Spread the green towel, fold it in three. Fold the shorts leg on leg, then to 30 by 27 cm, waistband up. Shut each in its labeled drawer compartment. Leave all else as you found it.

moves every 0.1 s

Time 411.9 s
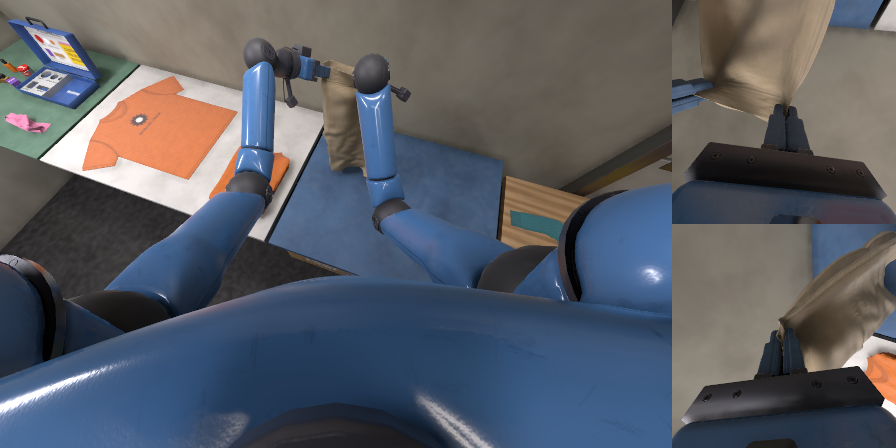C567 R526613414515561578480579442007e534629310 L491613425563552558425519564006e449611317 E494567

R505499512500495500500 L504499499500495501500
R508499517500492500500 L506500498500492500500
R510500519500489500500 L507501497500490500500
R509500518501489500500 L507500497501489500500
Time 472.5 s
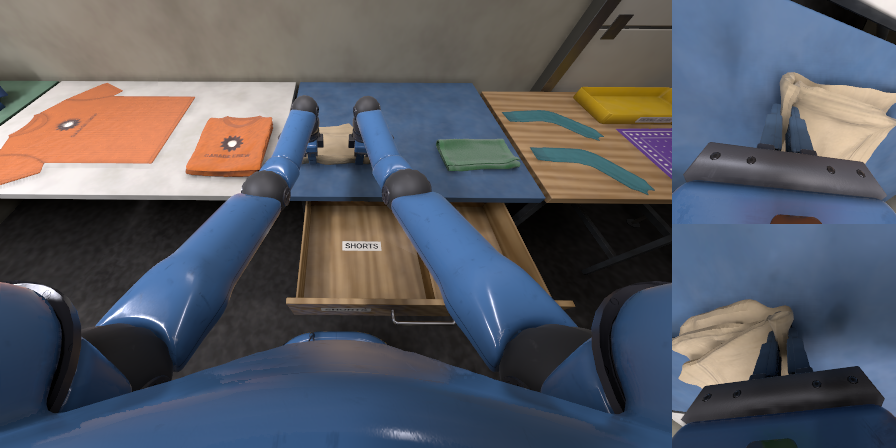C557 R520649420500598519496519402014e536591331 L476648420500598519495481598012e461592330 E500557

hold
hold
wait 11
R500503499501501500500 L499503499501500500500
R500501497502501500500 L500502497502500500500
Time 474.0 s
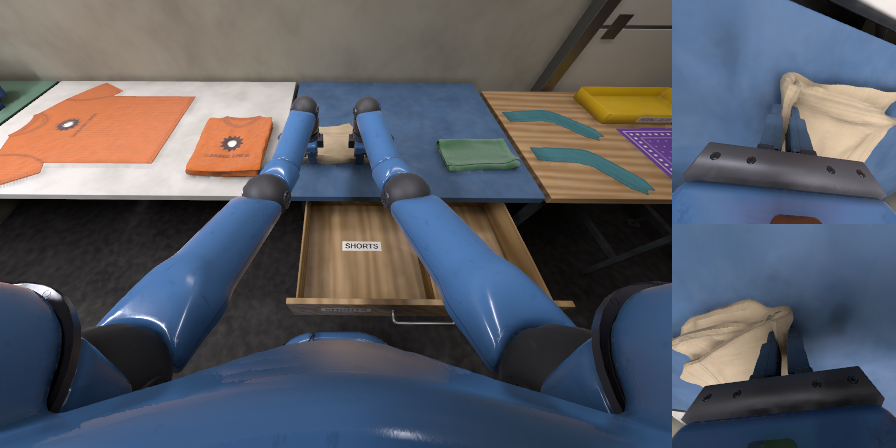C557 R520649420499598520495520402014e536593330 L476648420500598520495480598012e461593330 E500557

R500499495503500499500 L500500495503500500500
R500496493504500499500 L500496493504499500500
R500493492505500500500 L500494492504499500500
R500492492505500500500 L500494492504500500500
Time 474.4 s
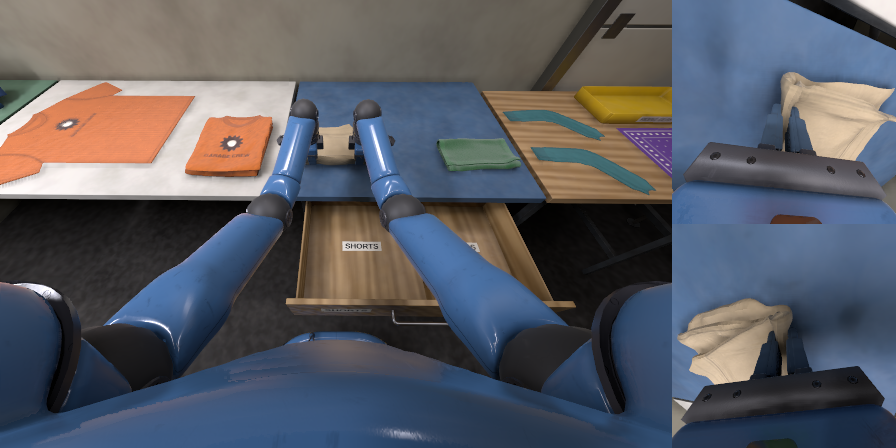C557 R520646417500596527495527404013e536604324 L476646416500596527494473596011e461604324 E500557

R500494493504500500500 L500495493504500500500
R500495495503500500500 L500496495503500500500
L500497498
hold
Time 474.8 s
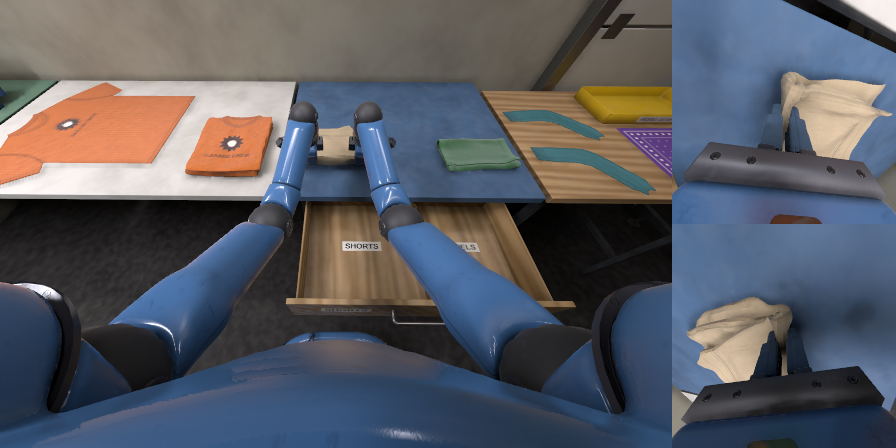C557 R520645415500595531495531405013e537609321 L476645415500595530494470595011e461609321 E500557

hold
hold
B499500500
B493497500
B481492500
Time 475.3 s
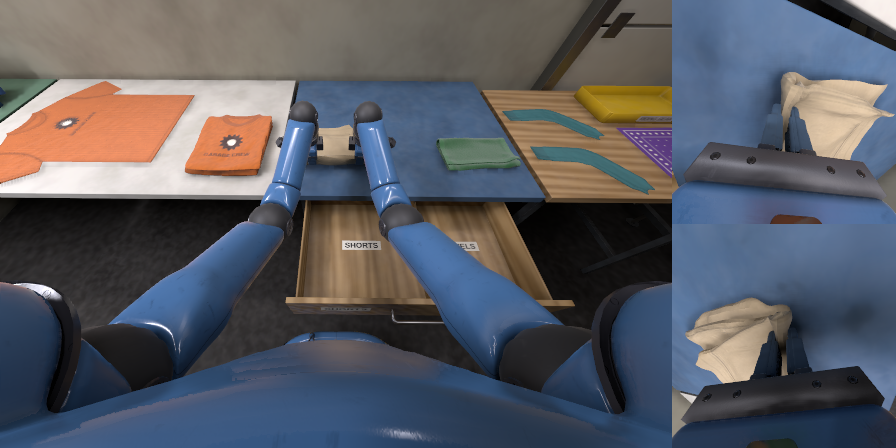C557 R520645415500595530495530405013e537609321 L476646414500595530494470595011e461609321 E500557

B468486500
B457481500
B450478500
B447476500
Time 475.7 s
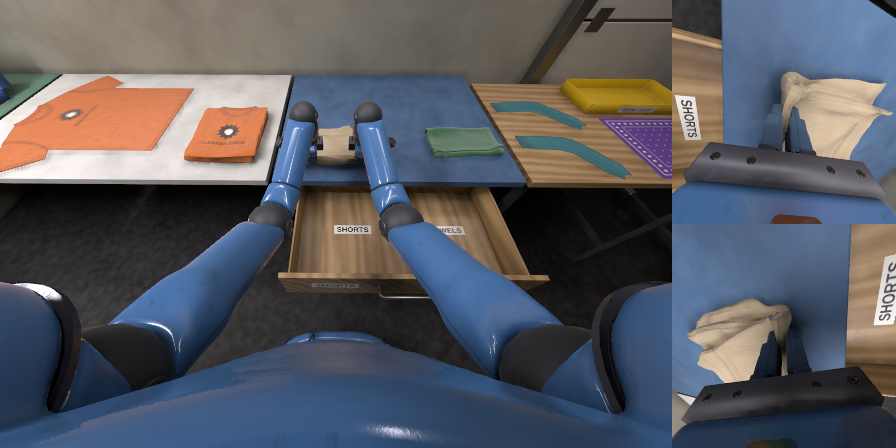C557 R520645415500595531495531405013e536609322 L476645415500595530494470595011e460609321 E500557

R500500499 B448477501
B452479501
B459482500
B469486500
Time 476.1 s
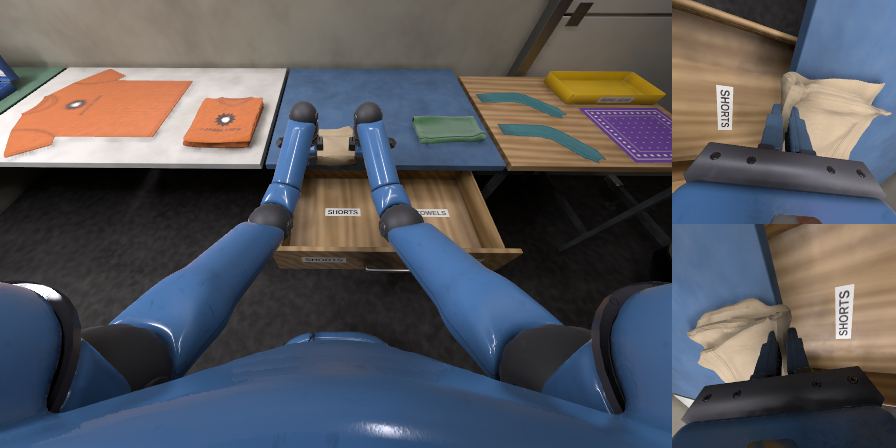C557 R520645415500595531495531405013e536610322 L476645415500595530494470595011e460609322 E500557

B481492500
hold
R499503503499500499500
hold
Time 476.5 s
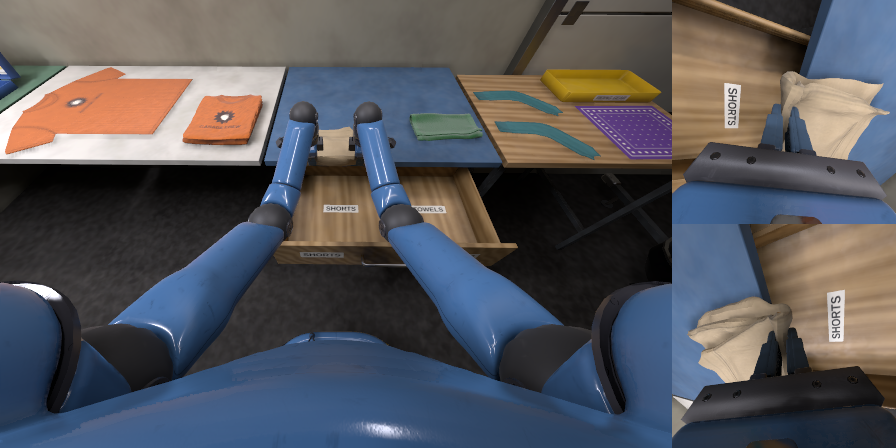C557 R520645415500595530495530405013e537609321 L476645415500595530494470595011e461609321 E500557

hold
hold
R501497498
hold
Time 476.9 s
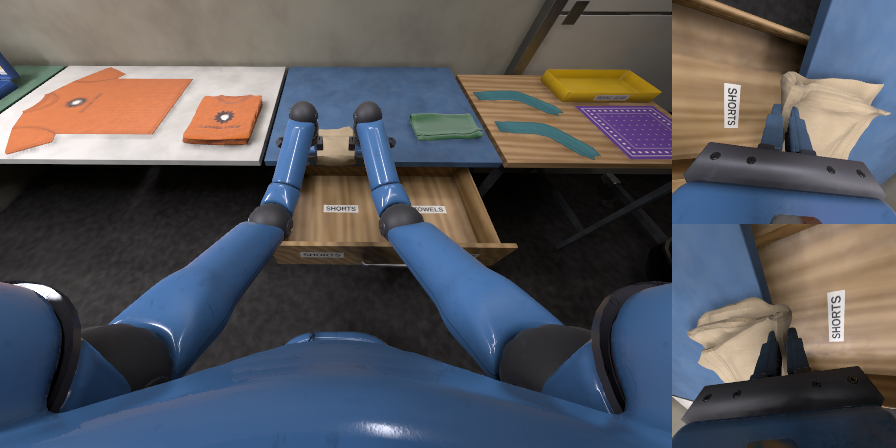C557 R520645415500595531495531405013e536609322 L476645415500595530494470595011e460609322 E500557

hold
hold
hold
hold
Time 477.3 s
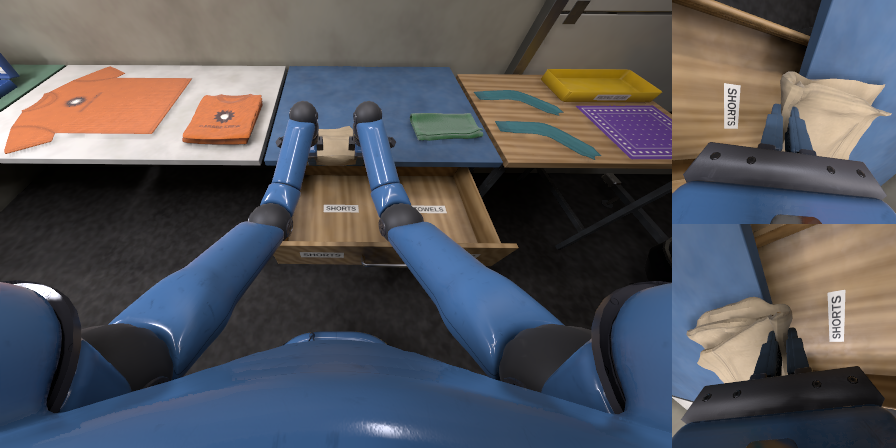C557 R520645415500595530495530405013e536609321 L476645415500595530494470595011e460609321 E500557

hold
hold
hold
hold
hold
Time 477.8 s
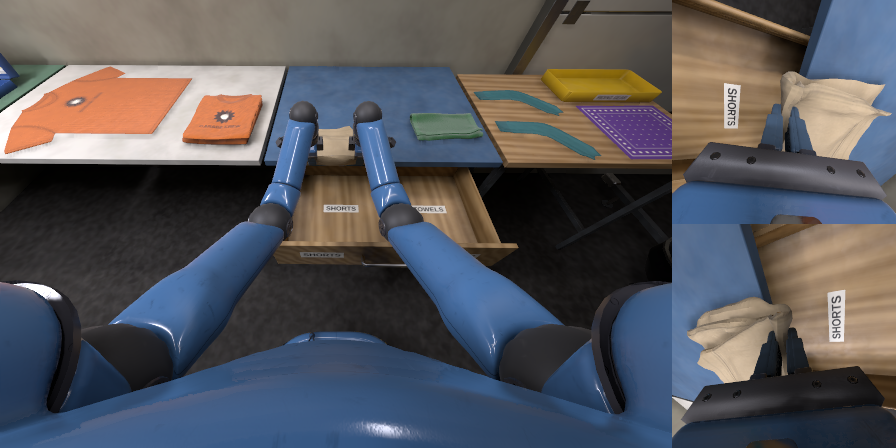C557 R520645415500595530495530405013e536609321 L476645415500595530494470595011e461609321 E500557

R500500500e500496499 L500500500e500496499
Re500492498 Le500492498
Re501490497 Le499490497
R500501499e501489497 Le499489497
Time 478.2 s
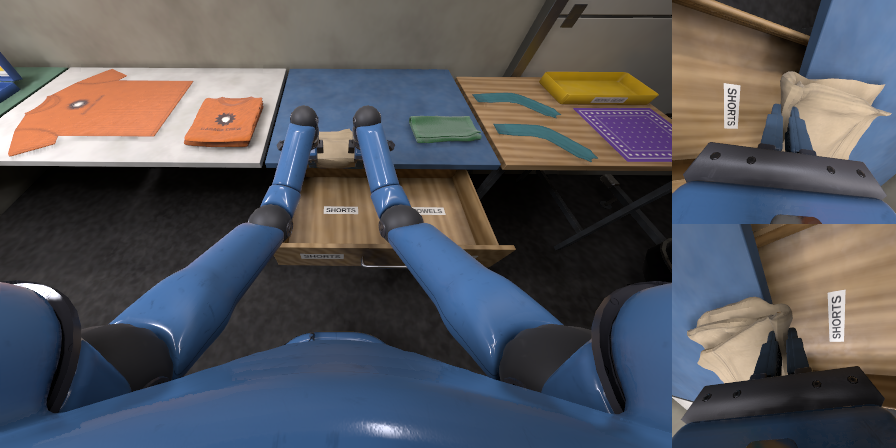C557 R520648415500595530495530405013e536609321 L476648415500595530494470595011e460609321 E500557

Re501487497 L500500499e499487497
Re501485497 Le499485497
Re501484497 Le499484497
Re501485497 Le500484498
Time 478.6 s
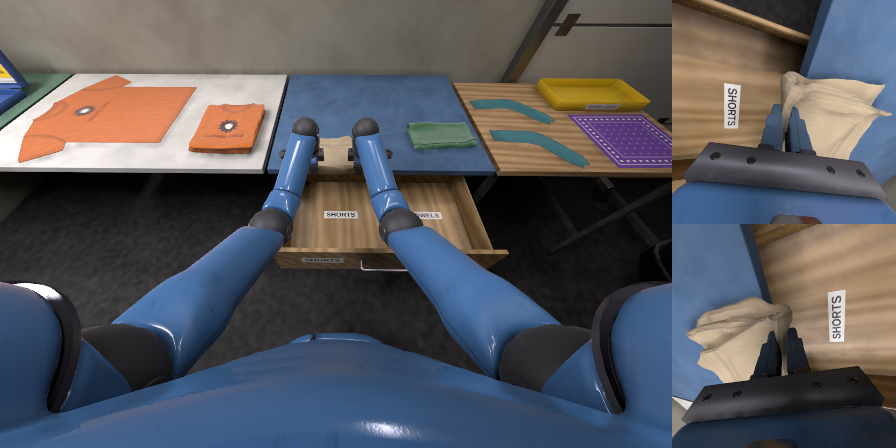C557 R520658415500595530495530405013e537612320 L476658415500595530494470595011e460612319 E500557

R500499499e501486498 Le500486498
Re500488499 L500499500e500488499
Re500490499 Le500490499
R500499500
